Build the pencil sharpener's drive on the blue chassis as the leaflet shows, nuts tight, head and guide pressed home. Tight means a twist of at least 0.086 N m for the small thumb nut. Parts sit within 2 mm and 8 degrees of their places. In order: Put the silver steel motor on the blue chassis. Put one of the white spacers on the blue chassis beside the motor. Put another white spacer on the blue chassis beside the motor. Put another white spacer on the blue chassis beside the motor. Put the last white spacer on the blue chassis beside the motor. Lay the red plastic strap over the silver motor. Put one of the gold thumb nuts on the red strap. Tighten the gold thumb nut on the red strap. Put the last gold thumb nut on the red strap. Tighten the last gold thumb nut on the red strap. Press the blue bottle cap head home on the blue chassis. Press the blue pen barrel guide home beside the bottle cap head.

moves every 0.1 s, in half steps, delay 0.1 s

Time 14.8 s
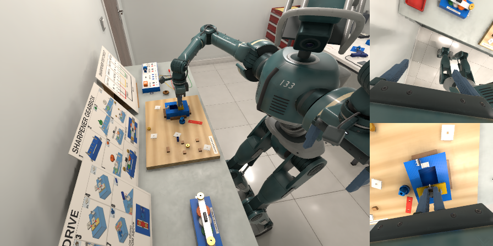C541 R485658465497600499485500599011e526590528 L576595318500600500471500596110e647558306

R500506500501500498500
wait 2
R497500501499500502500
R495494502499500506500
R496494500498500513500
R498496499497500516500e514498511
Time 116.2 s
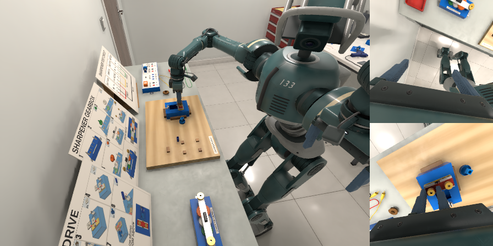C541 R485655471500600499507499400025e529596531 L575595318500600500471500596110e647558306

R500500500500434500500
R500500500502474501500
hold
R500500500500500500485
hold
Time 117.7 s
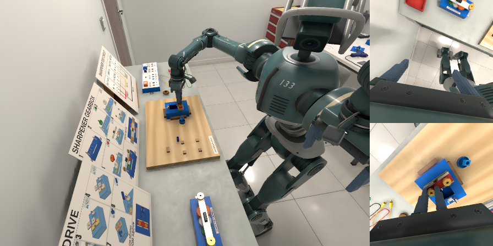C541 R485655471500600500463500407017e529596531 L575595318500600500471500596110e647558306

R500500500500614500500
R500500500500614500500
R500500500500614500500
R500500500500614500500e502494501
R500500500500614500500
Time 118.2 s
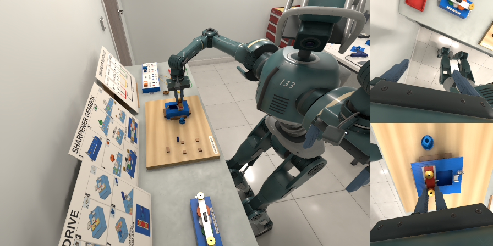C541 R485655471500600500401500485017e529596531 L575596318500600500471500596110e647558306

R500500500500614500500
R500500500500612500500
R500500500500614500500
R500500500500614500500
R502500501500614500500e502494501
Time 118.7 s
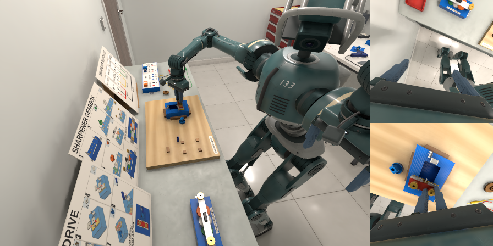C541 R485655471500600500437500578017e529596531 L575595318500600500471500596110e647558306

R502500501500614500500
R500500500500614500500
R500500500500614500500
R500500500500614500500
R500500500500614500500e500498500
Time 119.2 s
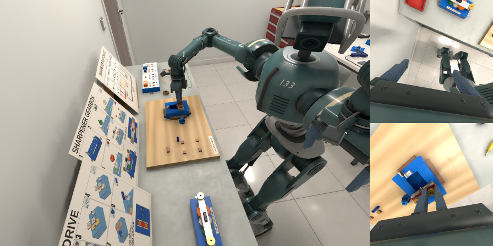C541 R485655471500600500536500593017e529596531 L575596318500600500471500596110e647558306

R500500500500614500500
R500500500500614500500
R500500500500614500500
R500500500500606500510e502492501
R500500500500566500508
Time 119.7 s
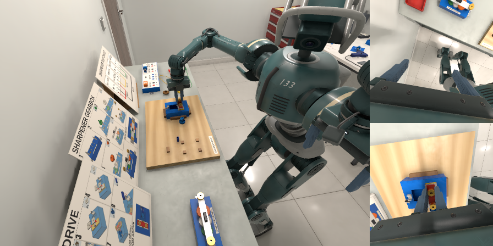C541 R485655471500600500599500516017e529596531 L575596318500600500471500596110e647558306

R500500500500524500500
R500500500500504500500
hold
hold
hold
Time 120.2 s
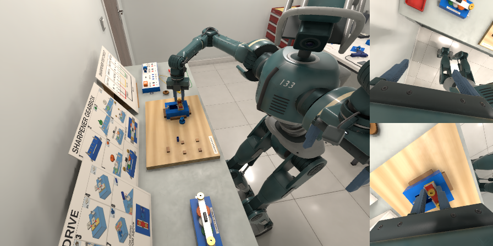C541 R485655471500600500599500486027e529595531 L575595318500600500471500596110e647558306

hold
hold
R500500500500454500500
R500500500500408500500
R500500500500390500500
R500500500500390500500
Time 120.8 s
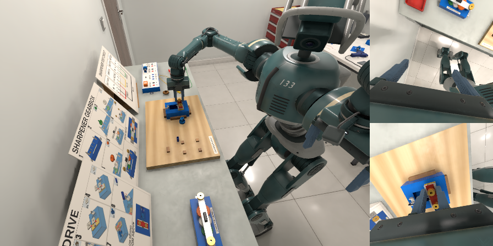C541 R485655471500600500598500519025e529595531 L575595318500600500471500596110e647558306

R500500500500388500500
R500500500500388500500e500498500
R500502500500388500500
R500500500500388500500
R500500500500388500500
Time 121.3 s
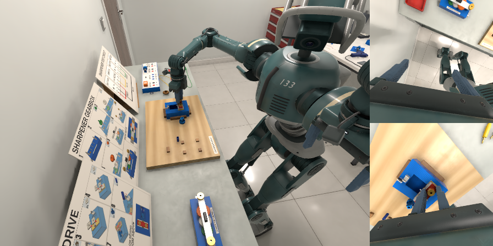C541 R485655471500600500535500593025e529595531 L575595318500600500471500596110e647558306

R500500500500388500500e502494501
R500500500500390500500
R500498500500388500500
R500500500500388500500
R500502500500388500500
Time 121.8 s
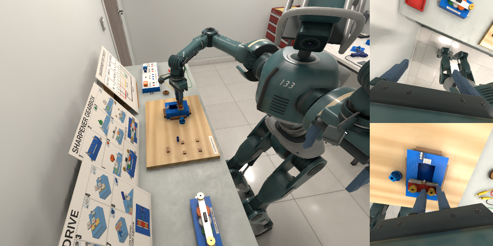C541 R485655471500600500439500579025e529595531 L575595318500600500471500596110e647558306

R500500500500388500500
R500500500500388500500e502494501
R500500500500388500500
R500498500500388500500
R500500500500388500500
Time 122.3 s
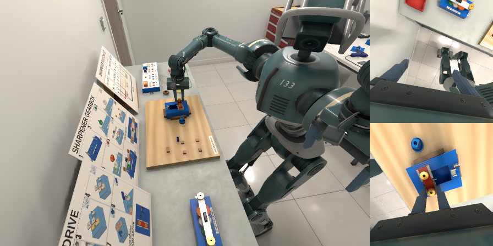C541 R485655471500600500401500488025e529595531 L575596318500600500471500596110e647559306

R500502500500390500500
R500500500500390500500
R500500500501388498500
R500500500501388498500e500492500
R500500500500388500500
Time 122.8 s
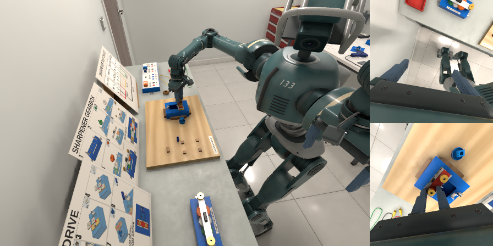C541 R485655471500600500458500409025e529596531 L575595318500600500471500596110e647558306

R500498500500388500500
R502500501500396500500
R500500500500434500500
R500500500500474500500
hold
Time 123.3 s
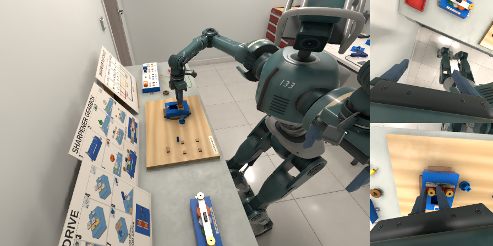C541 R485655471500600500545500411025e529596531 L575595318500600500471500596110e647558306

R500502500500500500485
hold
hold
hold
R500500500500508500500
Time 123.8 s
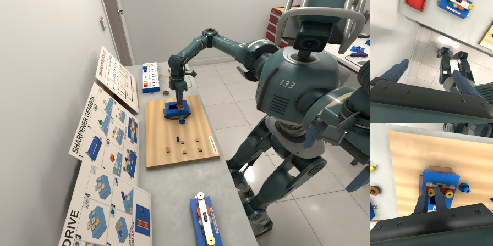C541 R485655471500600500547500412017e529596531 L575595318500600500471500596110e647558306

R500500500500546500493
R500500500500586500500
R500500500500606500500e500496500
R500500500500610500500
R500500500500610500500
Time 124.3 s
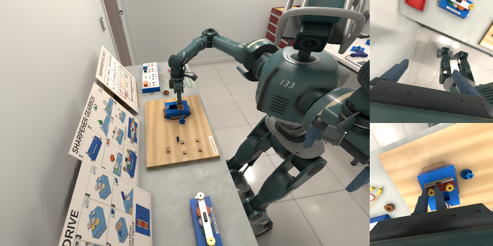C541 R485655471500600500497500400017e529596531 L575595318500600500471500596110e647558306

R500500500500610500500
R500500500500612500500
R500500500500612500500e502494501
R500500500500610500500
R500500500500610500500
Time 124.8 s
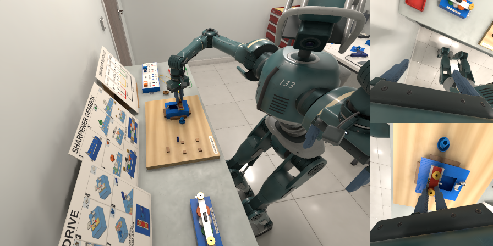C541 R485655471500600500413500450017e529596531 L575596318500600500471500596110e647558306

R500500500500610500500
R500500500500610500500
R500500500500610500500e500498500
R500500500500610500500
R500500500500610500500
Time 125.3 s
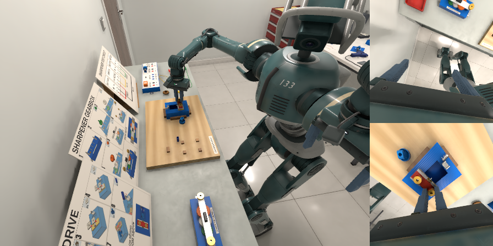C541 R485655471500600500412500547017e529596531 L575595318500600500471500596110e647558306

R502500501500610500500
R502500501500610500500e504492502
R500500500500610500500
R500500500500612500500
R500500500500610500500
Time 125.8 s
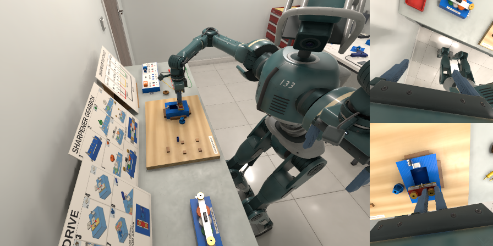C541 R485655471500600499493501600017e529595531 L575596318500600500471500596110e647558306

R500500500500610500500
R500500500501612498500
R500500500500612500500
R500500500500608500500e502492501
R500500500500588500500
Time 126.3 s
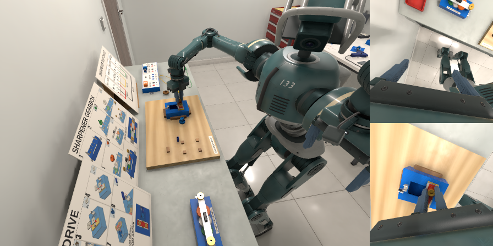C541 R485655471500600500581500559017e529596531 L575595318500600500471500596110e647558306

R500500500500566500500
R500500500500556500500
R500500500500552500500
R500500500500534500500
hold
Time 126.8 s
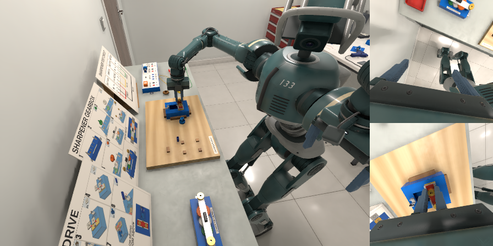C541 R485655471500600500600500500017e529595531 L575595318500600500471500596110e647558306

hold
R500500500500518500500
R500500500500538500500
R500500500500546500500
R500500500500544500500
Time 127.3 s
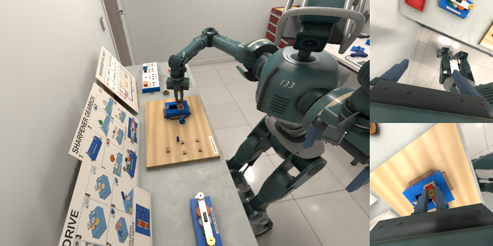C541 R485655471500600500598500481017e529595531 L575595318500600500471500596110e647558306

R500500500500528500500
R502500501500512500500
hold
hold
R500500500501500498510
